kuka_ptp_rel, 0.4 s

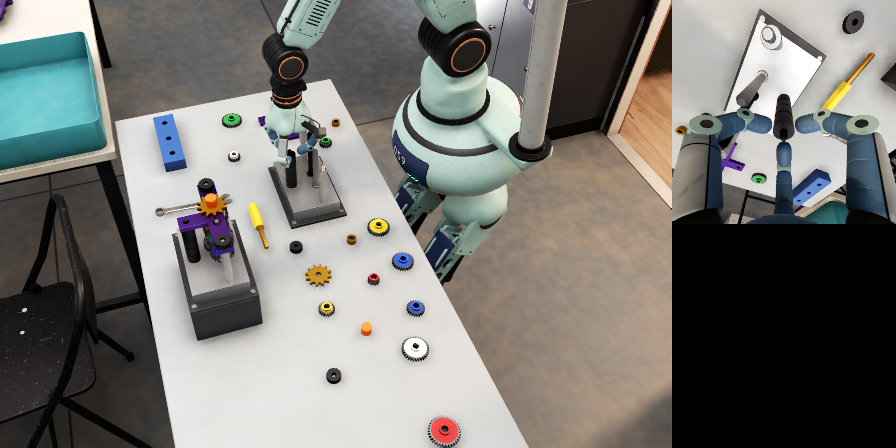R joints 6 13 129 2 30 3, 348 -41 126, 0 0 -100, 98 -19 0, 29, tips 0 -23 132, 20 11 132, -20 11 132. Torso joints 275. Base. Camera 808 974 1147, -33 -58 -75, -87 49 1

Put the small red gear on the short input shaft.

PTP_REL {A1 -8.47, A2 -5.68, A3 0.08, A4 -2.19, A5 5.61, A6 10.23}
GRIP(30.4)
SET_thumb({thumb_x 0.0, thumb_y 0.5, thumb_z 1.0})
